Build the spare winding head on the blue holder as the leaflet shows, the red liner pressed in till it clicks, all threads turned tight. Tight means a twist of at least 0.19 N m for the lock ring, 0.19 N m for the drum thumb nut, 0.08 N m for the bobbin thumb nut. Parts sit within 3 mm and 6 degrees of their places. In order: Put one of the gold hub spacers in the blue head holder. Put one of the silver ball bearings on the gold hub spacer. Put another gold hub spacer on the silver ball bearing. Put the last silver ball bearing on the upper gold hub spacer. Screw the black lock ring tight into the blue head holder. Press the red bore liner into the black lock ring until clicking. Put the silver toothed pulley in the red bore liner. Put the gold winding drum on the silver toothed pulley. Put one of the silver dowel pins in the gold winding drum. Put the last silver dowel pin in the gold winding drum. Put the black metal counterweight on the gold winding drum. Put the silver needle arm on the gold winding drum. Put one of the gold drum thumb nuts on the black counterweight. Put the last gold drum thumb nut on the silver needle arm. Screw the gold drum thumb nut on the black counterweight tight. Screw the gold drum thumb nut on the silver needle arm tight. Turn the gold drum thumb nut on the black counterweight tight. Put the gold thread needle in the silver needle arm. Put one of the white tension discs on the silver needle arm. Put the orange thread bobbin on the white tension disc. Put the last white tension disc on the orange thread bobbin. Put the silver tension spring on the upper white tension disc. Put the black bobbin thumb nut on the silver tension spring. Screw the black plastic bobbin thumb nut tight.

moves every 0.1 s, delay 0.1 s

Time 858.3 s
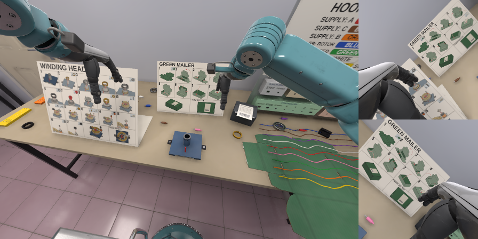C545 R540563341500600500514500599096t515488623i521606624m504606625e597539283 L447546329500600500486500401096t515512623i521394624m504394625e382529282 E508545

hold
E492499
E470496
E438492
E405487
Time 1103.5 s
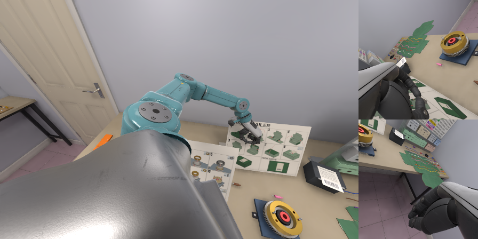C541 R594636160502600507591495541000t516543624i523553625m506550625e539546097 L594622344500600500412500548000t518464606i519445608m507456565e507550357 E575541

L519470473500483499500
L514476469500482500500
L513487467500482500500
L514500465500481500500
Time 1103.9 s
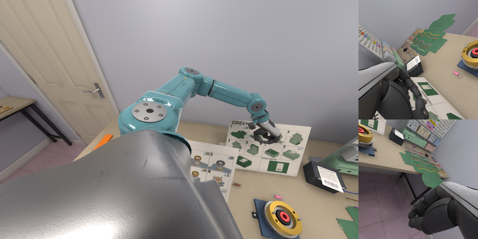C541 R594636160502600507591495541000t516543624i523553625m506550625e539546097 L602612333500600500403500525000t518464606i519445608m507456565e512546356 E575541

L514514464500481500500
L514524463500481500500
L515528462500481499500
L515529462500481499500i501504498e534521477
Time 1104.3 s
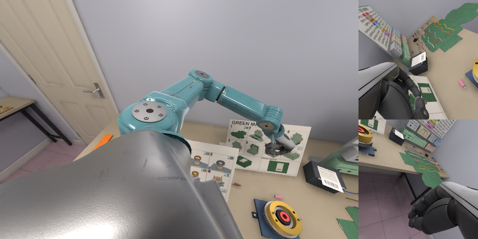C541 R594636160502600507591495541000t516543624i523553625m506550625e539546097 L607618317499600500400499499000t518464606i519445608m507456565e523552350 E575541

L515529462500481499500
L514529462500481499500
L514530462500481500500
L514530462500481500500
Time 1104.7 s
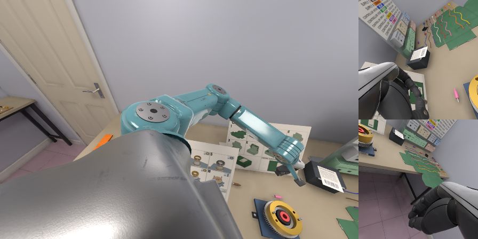C541 R594636160502600507591495541000t516543624i523553625m506550625e539546097 L613631301500600500404500472000t518464606i519445607m507456565e537562337 E575541

L514529462500481499500e529523455
L514529463500482499500
L513526467500484500500
L510522471500486500500
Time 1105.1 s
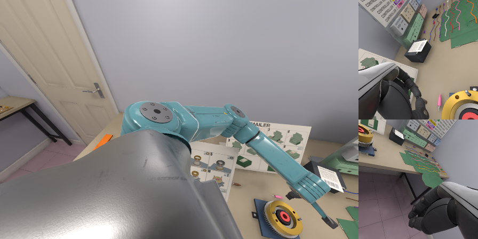C541 R594636160502600507591495541000t516543624i523553625m506550625e539546097 L619643286500600500415500447000t518464606i519445607m507456565e547571317 E575541

L508516479500490499500
L505510487500494499500
L502505494500497500500
hold
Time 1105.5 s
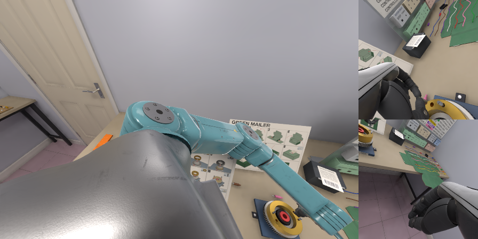C541 R594636160502600507591495541000t516543624i523553625m506550625e539546097 L622649278500600500423500437000t518464606i519445607m507456565e550575307 E575541

hold
hold
L500502499502500499500
L499504498503500498500
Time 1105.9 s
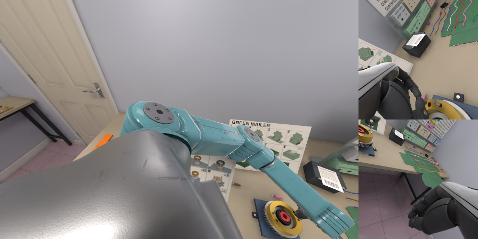C541 R594636160502600507591495541000t516543624i523553625m506550625e539546097 L622649278501600501423501436000t518464606i519445607m507456565e550575306 E575541

L499505498504500498500
L499505499503500499500
L500505500
L500504501
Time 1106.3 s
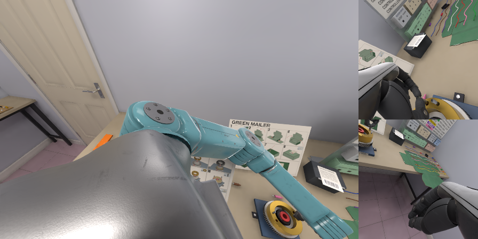C541 R594636160502600507591495541000t516543624i523553625m506550625e539546097 L622651277502600505423505436000t518464606i519445607m507456565e550577304 E575541

L500503501
L500502501
L500502500
L500503500
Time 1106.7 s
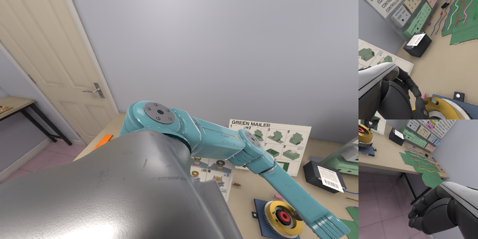C541 R594636160502600507591495541000t516543624i523553625m506550625e539546097 L622652277502600505423505436000t518464606i519445607m507456565e550577304 E575541

hold
hold
hold
L500502500
L500504500
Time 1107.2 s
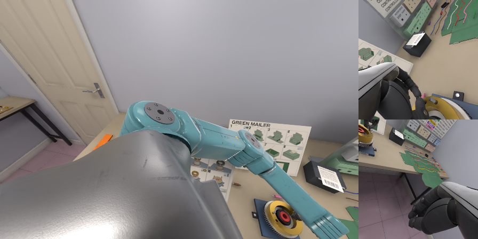C541 R594636160502600507591495541000t516543624i523553625m506550625e539546097 L622653278502600505423505436000t518464606i519445607m507456565e550578303 E575541

L500505499
L500505500
L500504500
hold
